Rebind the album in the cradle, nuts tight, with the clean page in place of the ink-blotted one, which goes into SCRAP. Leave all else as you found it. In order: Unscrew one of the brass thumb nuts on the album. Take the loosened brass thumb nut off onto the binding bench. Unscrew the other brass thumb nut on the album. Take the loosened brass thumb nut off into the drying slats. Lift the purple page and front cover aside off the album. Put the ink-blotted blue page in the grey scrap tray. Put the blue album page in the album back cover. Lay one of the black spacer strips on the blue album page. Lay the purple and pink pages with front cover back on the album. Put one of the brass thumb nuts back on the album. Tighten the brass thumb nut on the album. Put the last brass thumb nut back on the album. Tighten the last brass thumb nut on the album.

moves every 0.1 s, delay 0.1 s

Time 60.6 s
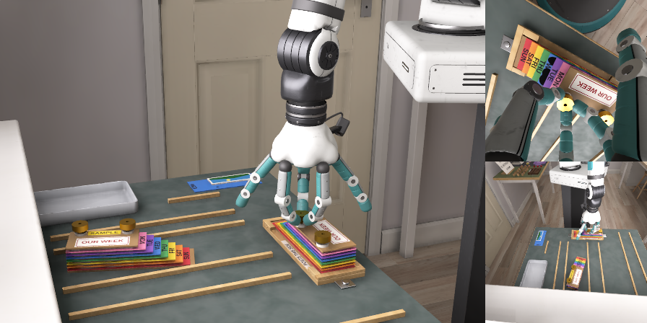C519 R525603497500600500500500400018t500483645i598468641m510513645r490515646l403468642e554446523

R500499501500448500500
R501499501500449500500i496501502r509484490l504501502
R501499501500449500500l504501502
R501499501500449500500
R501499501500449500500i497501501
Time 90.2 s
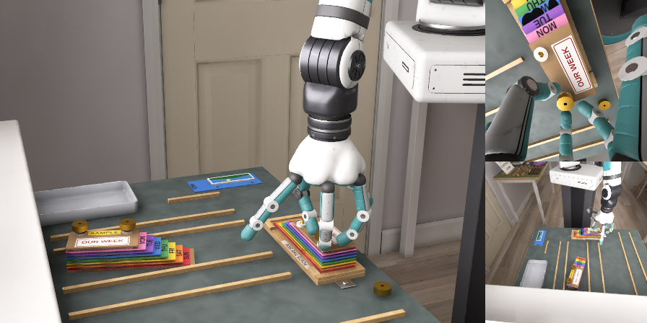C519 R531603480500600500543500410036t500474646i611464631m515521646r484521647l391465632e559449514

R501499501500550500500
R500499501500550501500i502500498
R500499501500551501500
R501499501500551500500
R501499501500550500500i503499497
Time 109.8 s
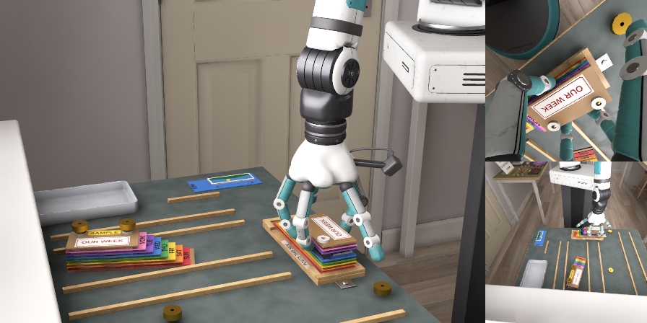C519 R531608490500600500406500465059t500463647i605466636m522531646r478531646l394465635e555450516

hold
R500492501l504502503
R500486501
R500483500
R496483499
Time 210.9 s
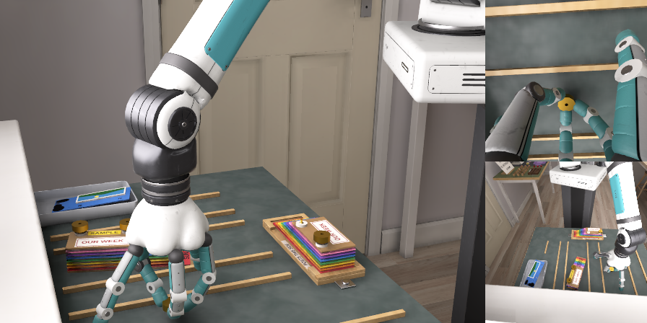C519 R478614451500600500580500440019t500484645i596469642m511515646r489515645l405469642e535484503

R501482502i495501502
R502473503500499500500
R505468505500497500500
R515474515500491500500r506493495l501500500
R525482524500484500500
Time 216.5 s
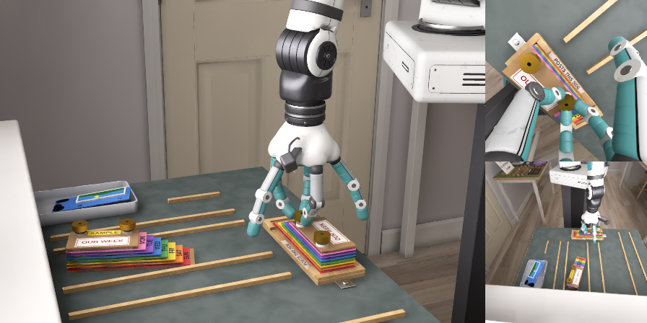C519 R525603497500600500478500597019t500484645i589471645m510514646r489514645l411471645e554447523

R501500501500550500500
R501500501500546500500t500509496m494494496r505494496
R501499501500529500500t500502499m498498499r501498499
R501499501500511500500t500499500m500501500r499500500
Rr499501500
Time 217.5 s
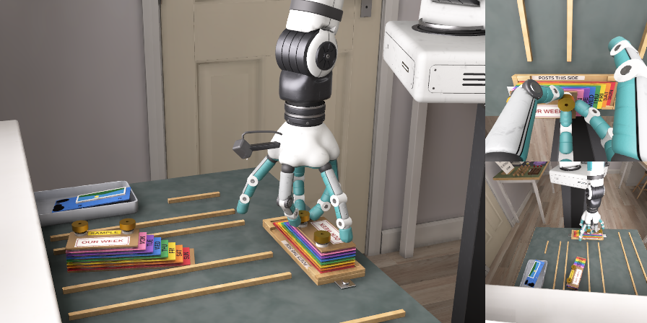C519 R524604497500600500551500586026t500480645i589470645m512517646r487517645l411471645e554447523

R501498501500451500500t500496501i516495490m502503501r498503501l484495490
R500499501500449500500i513496490l486496490
R500499501500449500500i509498493l491497493
R501499501500450500500i506498495l494498495
R501499501500450500500
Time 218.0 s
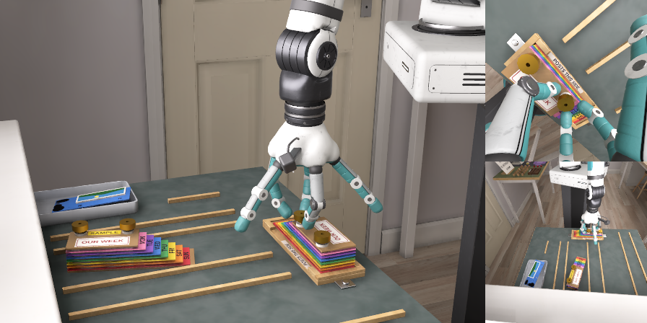C519 R524603497500600500460500592035t500474646i610464631m515521646r485521646l389464631e554447523

R501499501500449500500i501500499l499500499
R501499501500449500500i501500499l498499498
R500499500500449500500
R500499500500449499500
R501499501500450499500l499500499
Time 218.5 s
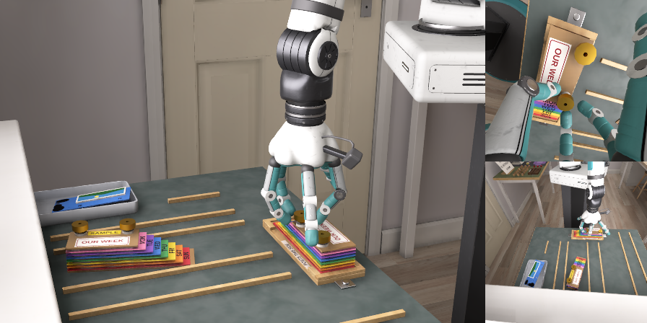C519 R524603497500600500402500518035t500474647i612464629m515521646r485521646l388463630e554447523

R501499501499450500500
R501499501499450500500
R501499501500449500500
R501499501500449500500
R500499501500449500500l498499498
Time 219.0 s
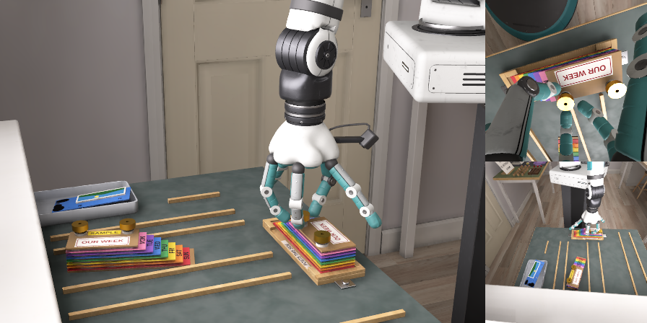C519 R525603497500600500430500429035t500474647i612464629m515521646r485521646l389464631e554446523

R500499501500450500500
R501499501500450500500
R501499501500449500500
R501499501500449500500
R501499501499449500500
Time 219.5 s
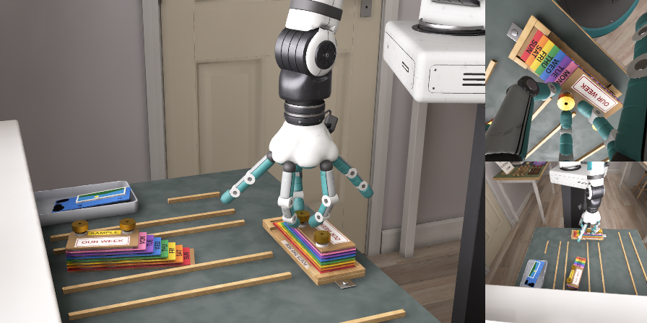C519 R525603497500600500519500402035t500474647i612463629m515521646r485521646l387463629e554446523

R501499501499450500500
R500499501500450501500
R501500500500449501500
R501499500500449500500
R501499501500450500500
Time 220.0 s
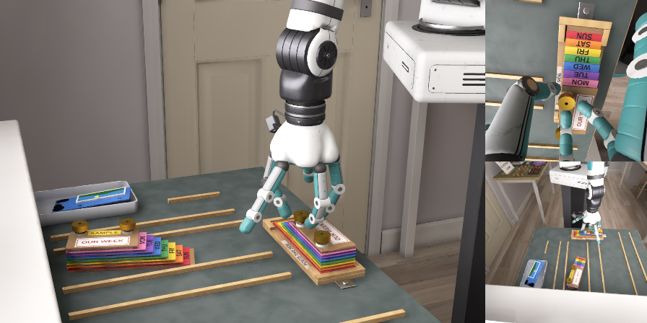C519 R525603497500600500592500461035t500474647i612464629m515521646r485521646l387463629e554446523

R500499501500450500500t500503500m498497500r502497500
R501499501500449500500t500505500m497496500r503496500
R501499501500456500500t500505500m497496500r503496500
R501499501500475500500t500505500m497496500r503496500
Rt500502499m499498499r501498499
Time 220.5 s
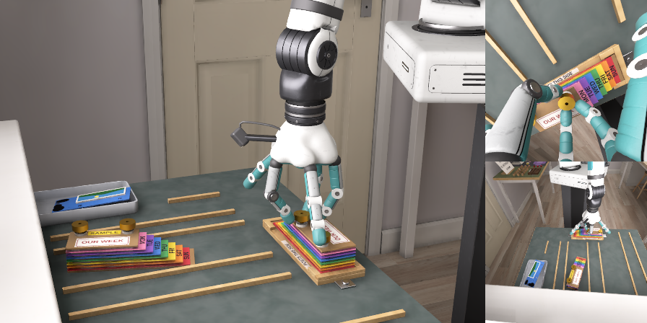C519 R525603497500600501589500546026t500479647i612463629m512517647r488517647l387463629e554446523

Rt500508496i497501503m495493496r505493496l502501502
Rt500514492i495502505m492489493r508489493l505502505
R500499501499507500500t500519489i494502505m490486491r510486491l507503506
R500499501499526500500i494502505m490486491r510486491l507502506
R501498501500543500500i494502505l506502505
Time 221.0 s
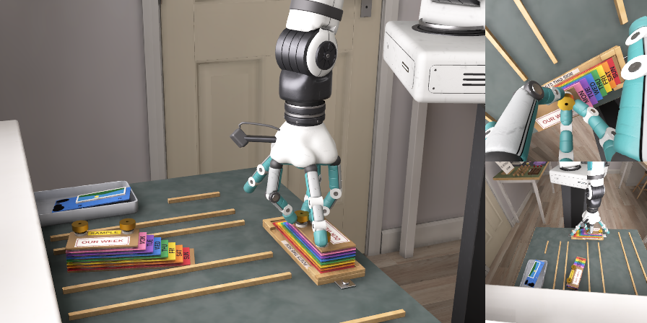C519 R525603497500600500592500539019t500483645i607465634m510514645r490515645l393465634e554447523

R501498501500549500500t500517490i494502505m490488492r508486491l506502505
R501499501500550500500t500516491i494502504m490489492r508487492
R501499501500551500500t500515491i495502504r507487492
R501499501500551500500
R501499501500551500500t500514492i496501502m491490493r507488493l501500501
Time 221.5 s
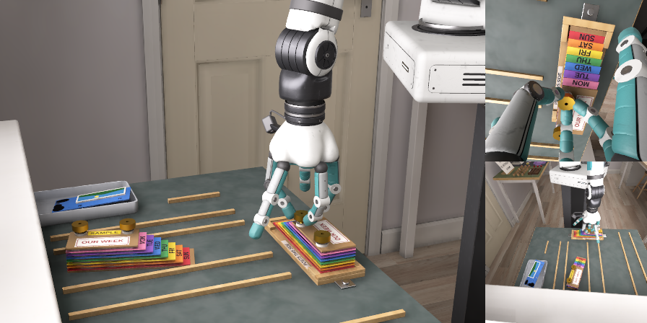C519 R525603497500600500586500448019t500483645i600468640m511514646r490515646l399467639e554446523

R501499501500550500500i500499500
R501499500500550500500m491491493r507488493
R501499500500551500500i504499497
R501499501500551500500
R500499501500550500500
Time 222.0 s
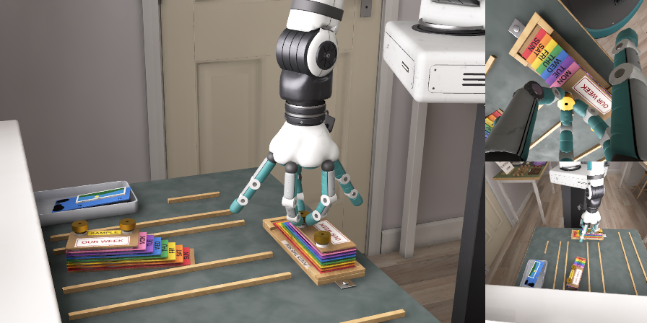C519 R525603497500600500505500400019t500483645i598468642m510514646r490515646l402468641e554446523

R500499501500550500500
R501499501500551500500
R501499501500551500500
R501499501500550500500
R501499501500550500500
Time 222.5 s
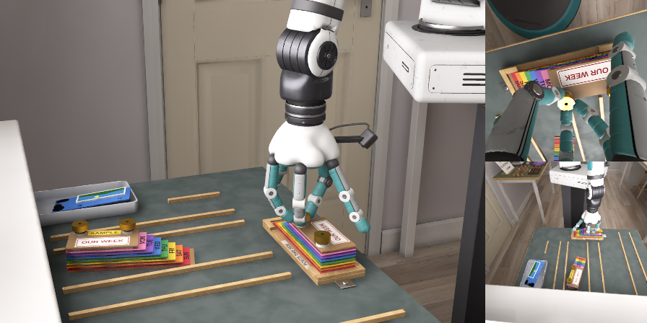C519 R525603497500600500421500439019t500483645i595469643m510514646r490515646l402468641e554447523

R500499501500551500500
R500499501500551500500t500513493m492491494r506488493
R501499501500551500500
R501499501500550500500
R501499501500550500500
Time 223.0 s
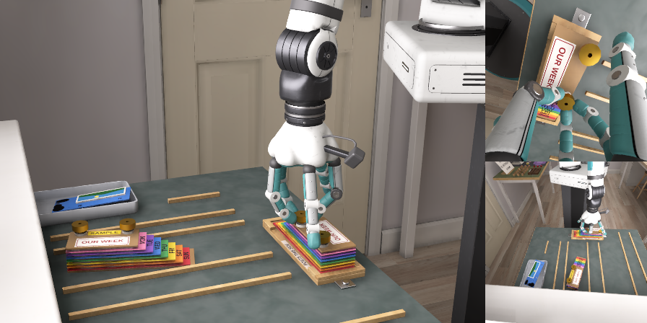C519 R525603497500600500405500531019t500483646i595469643m510514646r490514646l402468641e554447523

R501499501500551501500
R501499501500551501500m492492494
R501499500499550500500
R500499501499550500500
R500499501500551500500t500513493m493492494
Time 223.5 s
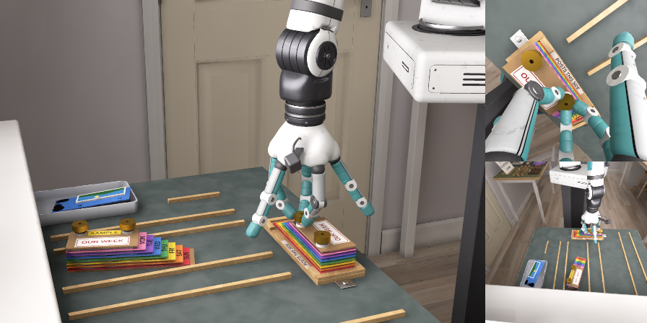C519 R525603497500600500472500596019t500482646i595469643m510514646r489514646l402468641e554447523

R501499501500550500500r506489493
R501499500500550500500
R501499500500543500500t500508496i503499498m496495497r504493496
R501499501500524500500t500501499i501500500m499499499r501499499l499500500
R500499501500508500500t500499500m500501500r499500500
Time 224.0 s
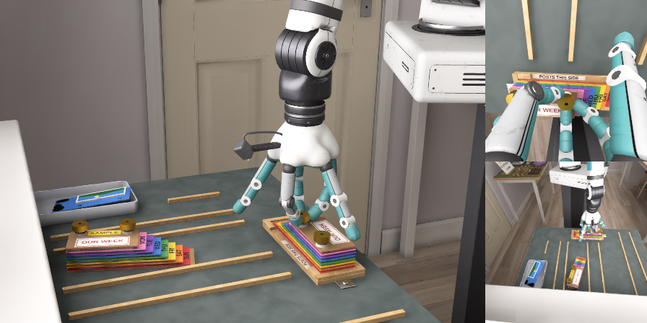C519 R525603497500600500555500583020t500482646i595469643m511514646r489515646l402468641e554447523

Rr499500500
Rt500499500m500501500r499500500
Ri499500501r499500500l501500501
R501499501500492501500t500496500i503499498m503504500r497504500l498499499
R501499501500472501500t500495500i509497494m503505500r496505500l493498494
R501499501500456500500t500495500i513495490m503504500l490497492
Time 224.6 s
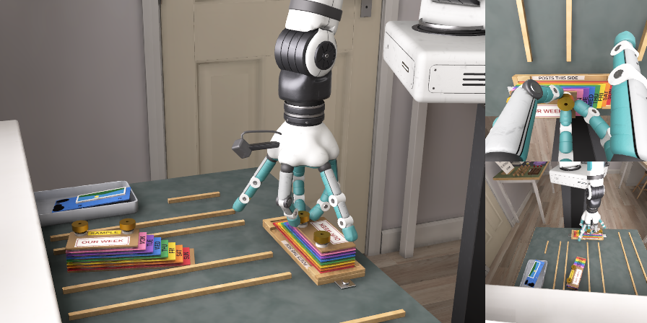C519 R524603497500600500554500584025t500479646i596469643m512516646r487517646l401468640e554447523

R501499501500450500500i510496492r499502500l493498494
R501499501500449500500i505498496m501501501l494498495
R501499501500449500500i504499497m501501501
R500499500500450500500
R500499501500450500500i504499497l491497492
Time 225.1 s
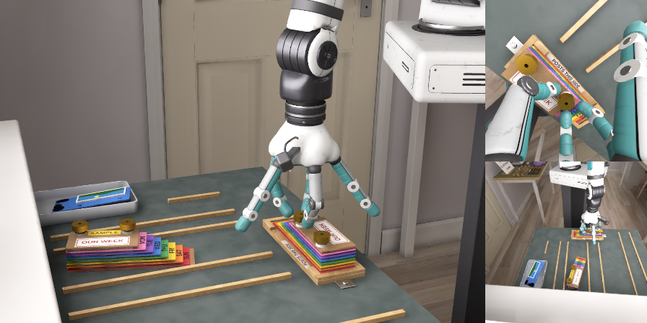C519 R525603497500600500465500594035t500474646i605466636m515521647r485521646l395466636e554446523

R501500501500449500500i504499496
R501500501500449500500
R501499501500450500500t500500501i504499496l498499498
R501499501500450500500i502499498
R501499501500449500500
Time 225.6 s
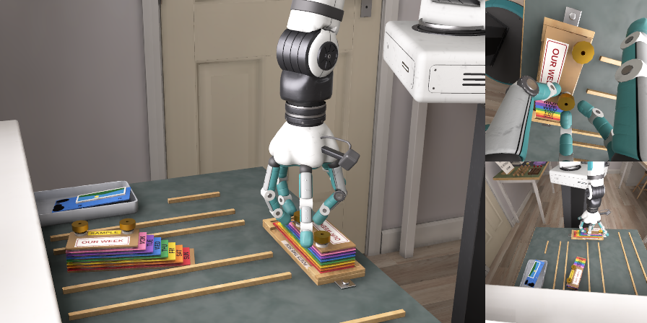C519 R525603497500600500403500524035t500474646i607465634m515521647r485521646l387463629e554447523

R500499501500449500500
R500499501500450500500
R501499500500450500500
R501499500500449500500
R501499501500449500500
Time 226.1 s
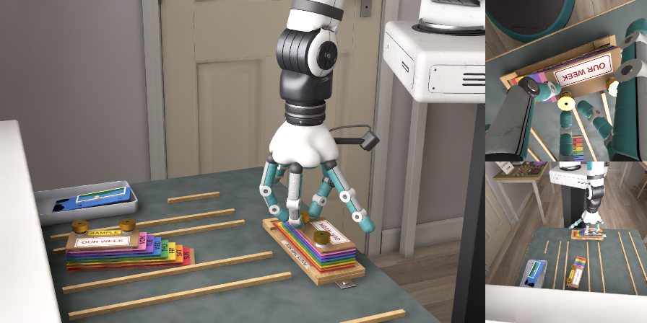C519 R525603497500600500425500433035t500474647i607465635m515521647r485521646l387463629e554446523

R501499501500450500500
R501499501500450500500
R500499501500449500500
R500499501500449500500
R501499501500449500500
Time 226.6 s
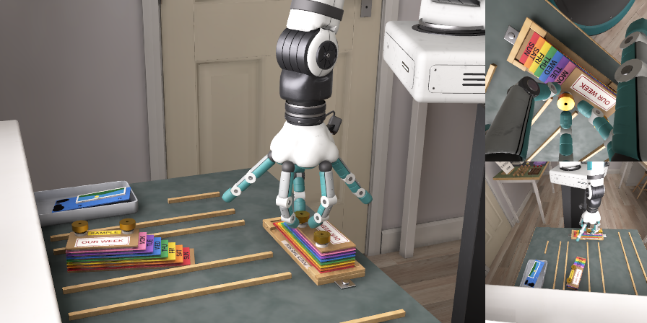C519 R525603497500600500513500401035t500474647i607465635m515521647r485521646l387463629e554446523

R501499501500449500500
R501499501500450500500
R501499501500450500500
R501499501500449500500
R500499500500449500500t500502500i506498494m500499500
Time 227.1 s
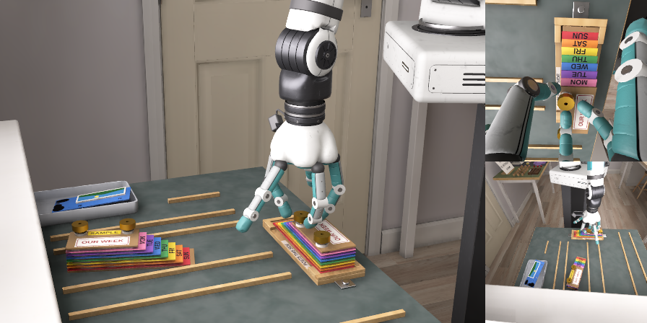C519 R525603497500600500589500455035t500474647i607465635m515521647r485521646l387463629e554446523

R500499500499450500500t500505500m498496500r502497500
R501500501499450500500t500506500m497496500r503497500
R501499502500459500500t500506500m497496500r503497501
R501499501500479500500m497496500r503496500
Rt500502500m499499500r501498500
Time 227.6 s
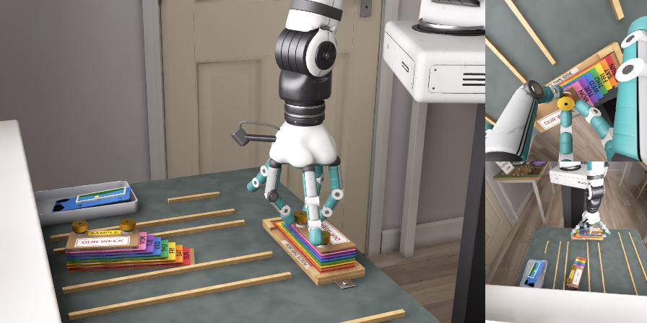C519 R525603497500600500590499544026t500480647i608465633m513517647r487518647l387463629e554447523

Rt500504497i504499496m498498498r501498498
Rt500508496i501500499m496495497r503496497l504501504
Rt500506497i498501502m497496498r502498498l507503506
Rt500507497i496501503m496495497r503496498l507503506
Rt500508495i496501503m495493496r503495497l506502505
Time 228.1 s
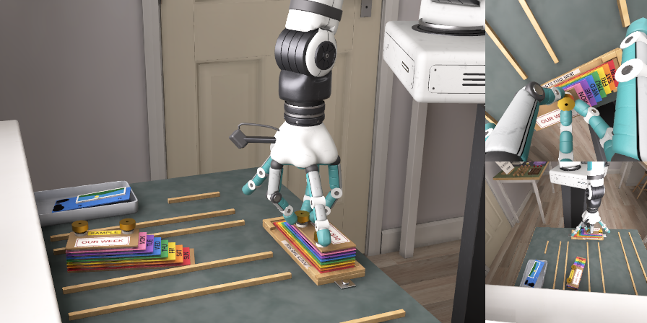C519 R525603497501600500588500548021t500483646i606466635m511516646r489515645l391464632e554447523

Rt500509495i496501503r504495497l506502505
Ri495502504l506502504
R501499501m495492496r504494497l505502504
Rt500509496i498501501l504501502
R501499501500502500500l504501502
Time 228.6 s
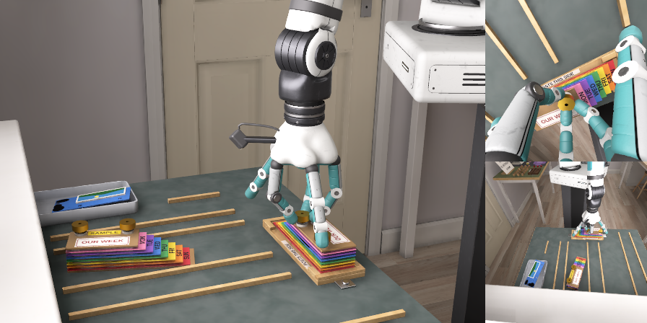C519 R525603497501600500588500548020t500483646i600468640m511515646r489515645l400468640e554447523

R501499501500519500500r504495497l502500501
R501499501500540501500m495494496l504501502
R501499501500549501500t500509495r503496497l505501502
R502499501500550500500l504501502
R501499501500551500500m495493496r504495497l504502502
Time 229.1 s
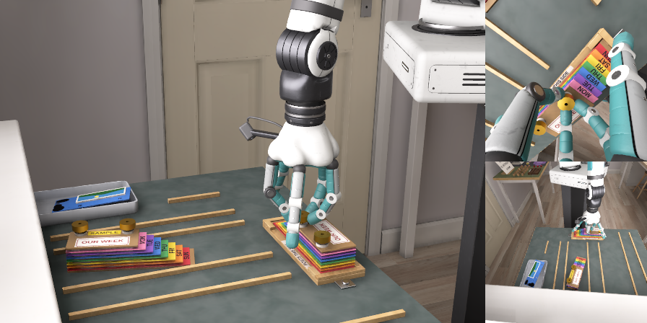C519 R525603497500600500600500500020t500483646i595469643m511515646r489515645l406469643e554447523

R501499501500551500500t500510495l504502502
R501499501500551500500m495492495
R501499501500551500500
R501499500500551500500
R501499500500551500500
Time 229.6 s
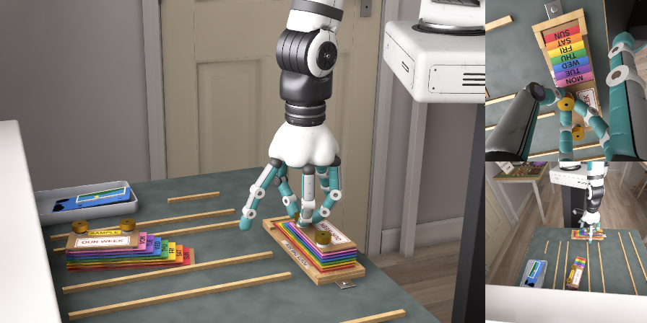C519 R525604497500600500556500417020t500483646i595469643m511515646r489515645l411471645e554447523

R500499501500550500500
R500499501500550500500
R501499501500551500500
R501499501500551501500
R500499501500551501500
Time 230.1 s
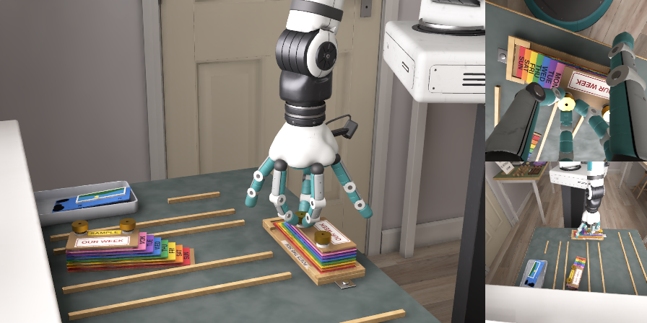C519 R525604497500600500463500407020t500483646i595469643m511515646r490515645l411471645e554447523

R500499501500551500500
R500499501500551500500
R501499501500551500500
R501499500499550500500
R501499501500550500500
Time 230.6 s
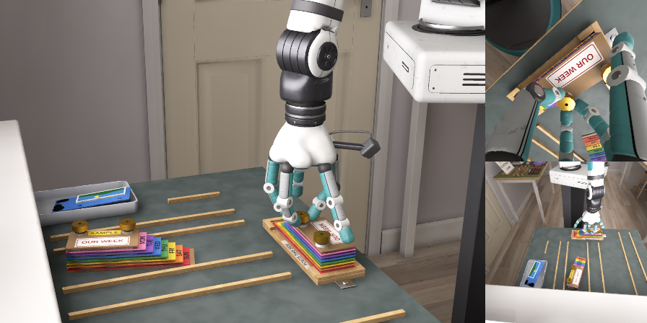C519 R525604497500600500402500479020t500484646i595469643m511515646r490515645l411471645e554447523

R501499501500551500500
R501499501500551500500
R501499501500551500500
R501499501500551501500
R501499501500550501500
